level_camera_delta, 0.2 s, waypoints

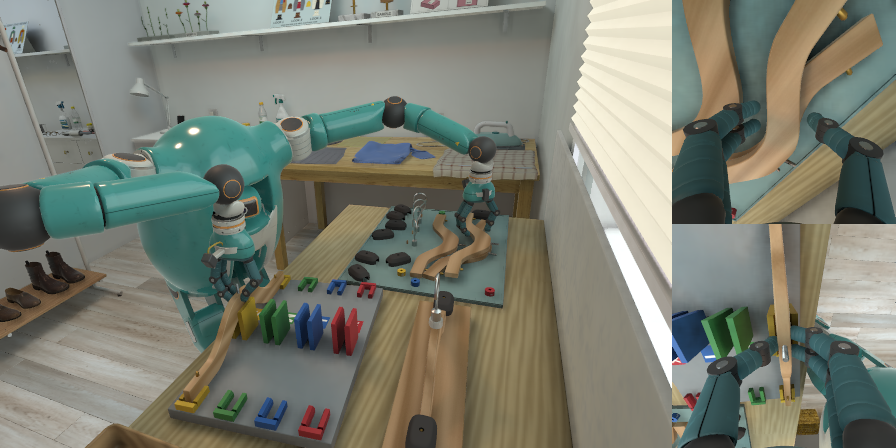R -229 446 701, -5 100 1, -96 -5 29, 7, tips 0 -12 144, 12 12 146, -12 12 146. L 379 519 1094, 0 100 1, 98 -1 18, 52, tips 0 35 146, 12 -34 147, -12 -34 147. Base. Camera 563, -3 40 92, 100 7 0

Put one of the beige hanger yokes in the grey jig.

R500500500500500500493t500508495i500491496m500492497 L500502500500500499491t500495500i500505500m500505500 B500500500
